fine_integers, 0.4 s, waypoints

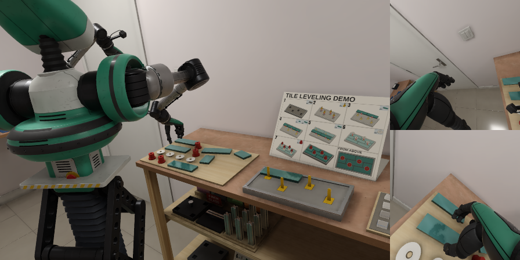R 549 -152 924, 2 0 -100, 89 -46 2, 57, tips 15 11 125, 24 83 126, 6 83 126, -10 40 66, -22 39 60. L 548 61 1294, 0 0 -100, -100 0 0, 96, tips 15 12 123, 21 -106 124, 4 -106 125, -13 -107 122, -28 -104 102. Base. Camera -705 -555 1412, 92 21 -33, 18 -97 -13
54891,-15212,92437,26720,16218,303,5699,1486,1072,12457,2395,8270,12580,619,8273,12551,-999,4041,6567,-2160,3911,5953,54850,6097,129424,22203,-22209,-7,9600,1509,1198,12309,2107,-10567,12423,400,-10621,12529,-1252,-10689,12155,-2811,-10439,10221,0,0,0

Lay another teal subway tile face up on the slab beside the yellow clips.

55125,-15610,87192,26716,16171,323,5738,1496,1042,12458,2394,8288,12580,618,8290,12554,-1003,4058,6566,-2121,3906,5926,54811,6045,129473,22201,-22211,-4,9600,1509,1198,12309,2107,-10567,12423,400,-10621,12529,-1252,-10689,12155,-2811,-10439,10221,19,5,3
